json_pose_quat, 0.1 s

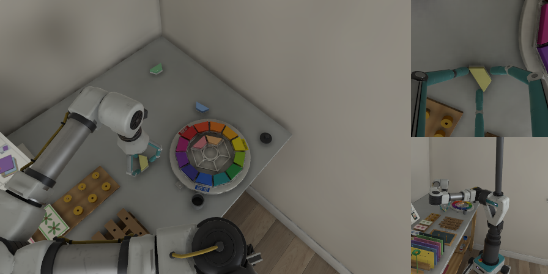R 195 -536 17, 0 0 -100, -46 89 0, 47, tips 0 -30 199, 26 14 199, -26 15 200. Base. Camera 152 -188 818, -20 -42 -88, -95 30 7
{"arm": {"position": [0.195, -0.536, 0.017], "rotation": [0.003, 0.236, -0.972, 0.001], "gripper": 0.047, "thumb": [0.000, -0.030, 0.199], "index": [0.026, 0.014, 0.199], "middle": [-0.026, 0.015, 0.200]}, "base": [0.000, 0.000, 0.000]}

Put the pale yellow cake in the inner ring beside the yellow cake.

{"arm": {"gripper": 0.042, "thumb": [0.000, -0.026, 0.200], "index": [0.022, 0.012, 0.200], "middle": [-0.022, 0.013, 0.201]}}
